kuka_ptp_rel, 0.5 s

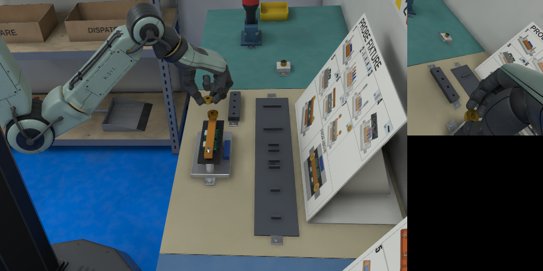R joints -36 3 127 4 -93 -4, 437 303 118, 0 1 -100, 74 67 1, 17, tips 19 39 149, 31 76 150, 8 74 149, -13 50 69. Torso joints 646. Camera 841 -585 771, -34 71 -62, 92 37 -8

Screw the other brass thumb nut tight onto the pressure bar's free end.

PTP_REL {A1 21.16, A2 0.90, A3 0.36, A4 15.82, A5 -5.98, A6 -20.23}
GRIP(2.1)
